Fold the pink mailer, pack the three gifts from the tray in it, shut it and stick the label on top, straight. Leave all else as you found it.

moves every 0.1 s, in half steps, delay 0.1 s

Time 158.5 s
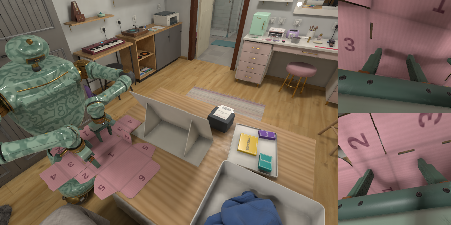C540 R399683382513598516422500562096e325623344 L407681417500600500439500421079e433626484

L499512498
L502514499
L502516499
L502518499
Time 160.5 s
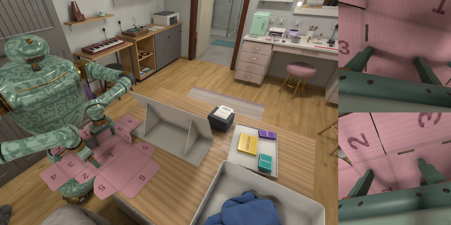C540 R398681382511598516422499562096e325620344 L406683417501600499439500421094e433628484

R477412493495498509460 L500528500
R453420502495498509460
R426444513496498511460
R407466521496500511476
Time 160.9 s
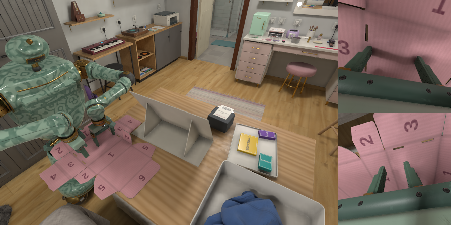C540 R390665382505599512421497561015e321609343 L406683417501600499439500421094e433628484

R400476526496500511500
R398482530496500511500
R401486533496498511500
R405494545497498512500
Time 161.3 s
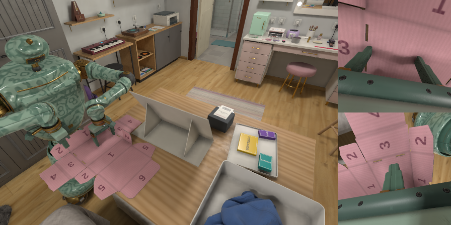C540 R372660387499600509421494561000e313606340 L406683417501600499439500421094e433628484

R411502556499500511500
R417514559499500508500
R423530557499500506500
R449560538
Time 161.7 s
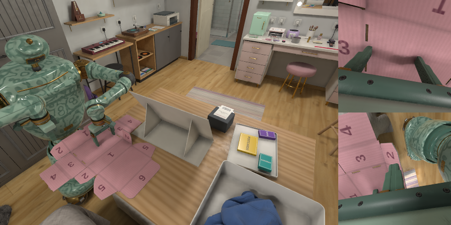C540 R350661399493600506421491561000e309607339 L406683417501600499439500421094e433628484

R477588516
R494594502
R505580493502498499540
R533548474499500486540
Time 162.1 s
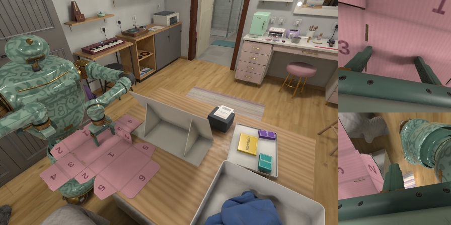C540 R345675402492599506422490561000e310615338 L406683417501600499439500421094e433627484

R558520454498500476540
R565506450504502476540
R557504459512502483540
R544500472516500485517
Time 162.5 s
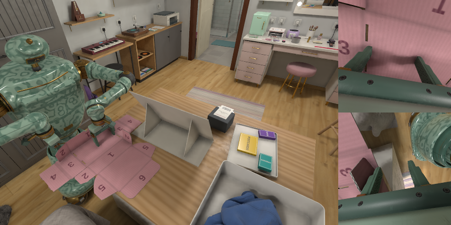C540 R354681396504600507421499561071e305619337 L406683417501600499439500421094e433628484

R536500487519500485500
R531502506519500485500
R530502525520500487496
R530502535515500490500
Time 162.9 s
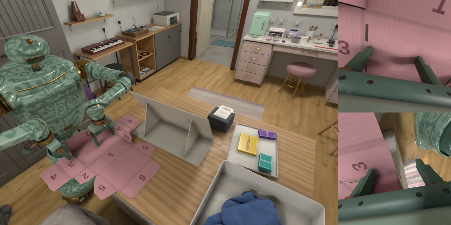C540 R363681394516596521421500561088e299624336 L406683417501600499439500421094e433627484

R531502539509500493472
R528502542
R527500543503500498477e546500509
R528498542
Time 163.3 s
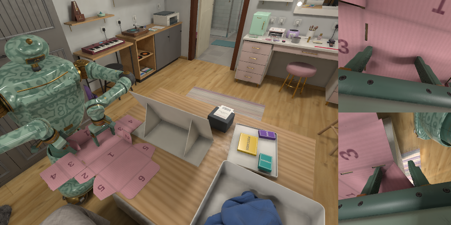C540 R368682401521594527421500561042e306626337 L406683417500600499438500421093e433628484

R522500531
R514502517
hold
R502502499500500500497
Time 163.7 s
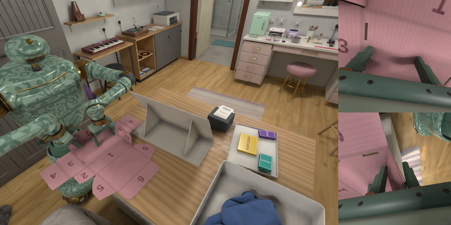C540 R372681407521594527421500561035e312626339 L406683417501600499438500421093e433628484

R500500497500500500490
R500500497500500500490
hold
R502502499
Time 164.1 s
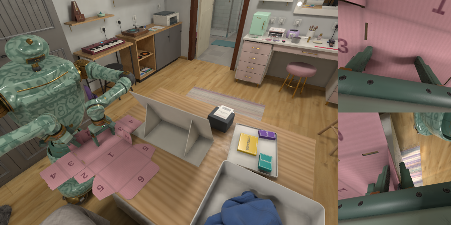C540 R372681407521594527421500561022e312626339 L406683417501600499438500421093e433628484

R502502496501500502534
R496502485
R490502472500500500540
R483502460500500500522
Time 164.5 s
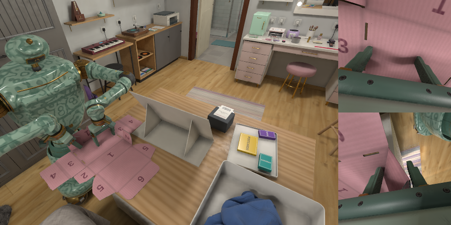C540 R371681405521594527421500561070e309626338 L406683417501600499438500421093e433628484

R477500449
R470494437494498505500
R468486428490502510460
R488484438490514513460
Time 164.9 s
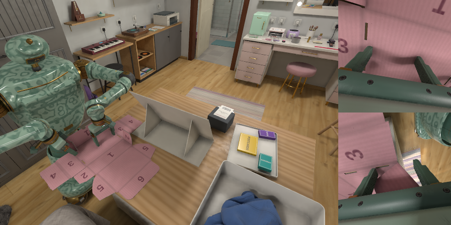C540 R365680394519595524421501561077e297623335 L406683417501600499438500421093e433628484

R510486448492526512460
R528488452492532512462
R534488447493534513500
R535490444494534512500
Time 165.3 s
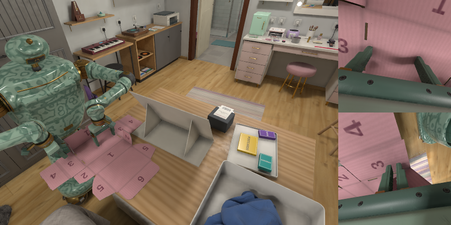C540 R367677383515598516433498575000e299620336 L406683417501600499438500421093e433628484

R536494443493534511500
R536496443493532511500
R538498442493534511500
R538502442493534511500
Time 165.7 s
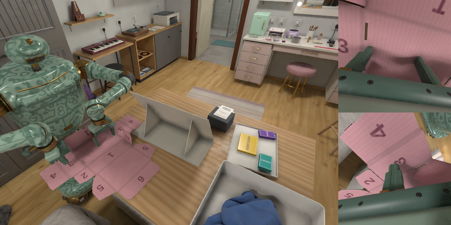C540 R375675372510599509453497588000e305618337 L406683417501600499438500421093e433628484

R536504443493534511500
R536506443493532511500
R536512446493532511500
R531528452493526508500
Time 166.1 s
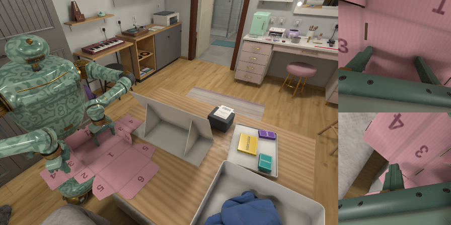C540 R382676360503600503477498597000e312617339 L406683417501600499438500421093e433628484

R524542463495516504500
R514544476497508502500
R505536491
R503522498
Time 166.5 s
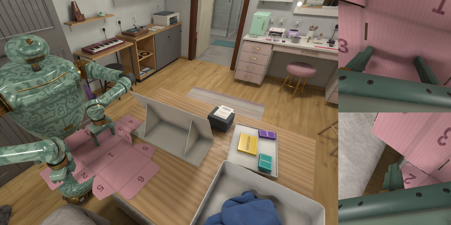C540 R386684354499600500487500599000e316620340 L406683417501600499438500421093e433628484

hold
hold
hold
R504500499
R507500502
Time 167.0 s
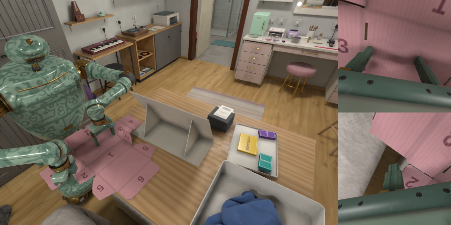C540 R386685354500600500487500599000e316621340 L406683417501600499438500421093e433628484

R509500505
R508500507
R505496503
R505490503
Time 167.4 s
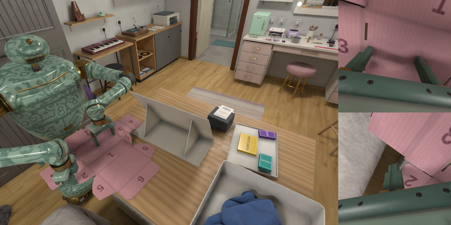C540 R387685354500600499488501599000e317620340 L406683416501600499438500421093e433628484

R507480505
R508474507
R510470510
R513466513
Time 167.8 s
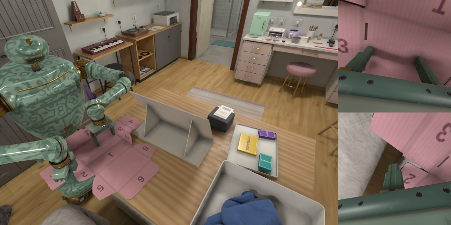C540 R387680355499600499488501599000e317618341 L406683416501600499438500421093e433628484

R515466516
R518466519
R520472522
R522476524
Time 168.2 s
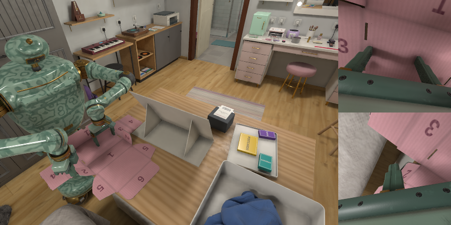C540 R390672359499600499487501599000e321613342 L406683416501600499438500421093e433628484

R523486522
R524494524
R529502530
R532506536502498499500 L501528502
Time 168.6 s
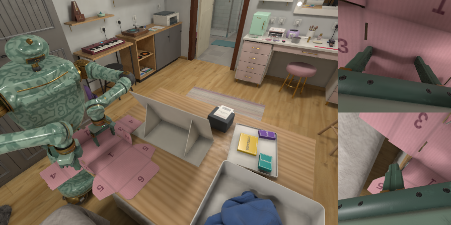C540 R395670364500600500487500599000e326612345 L406683416501600499438500421093e433628484

R532508536502486499500
R528508532500474500500
R527512527500466500500
R524516524500464500500
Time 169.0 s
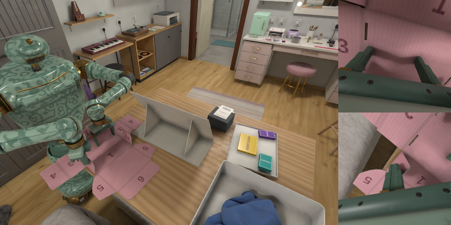C540 R401671371500600500472500596000e332613349 L406683416501600499438500421093e433628484

R520520522500466500500
R519524521502466499500
R518526519502466499500
R517528517500466500500
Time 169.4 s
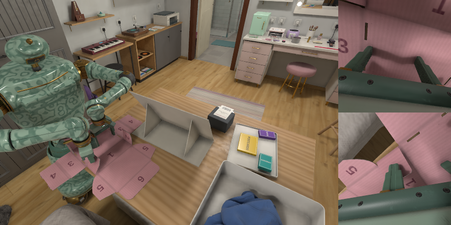C540 R405676376500600500449500586000e336615352 L406683416501600499438500421093e433628484

R515526516500466500500
R514526514501464502500
R513522510500466500500
R509514508500468500500
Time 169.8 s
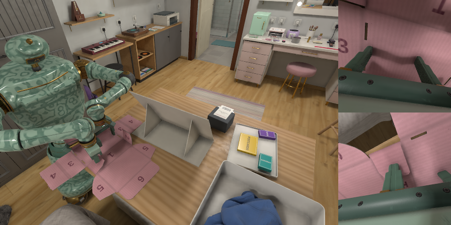C540 R407680379500600500429500570000e340616355 L406683416501600499438500421093e433628484

R499492498505480503500
R490470488509492508540
R488466482507500509540
R491474482506500508540
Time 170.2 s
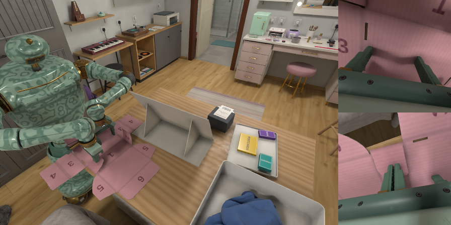C540 R406676378496600504423494563034e339614354 L406683416501600499438500421093e433628484

R496488488505500506540
R498496491502500503540
R492500483500500500538
R479500471
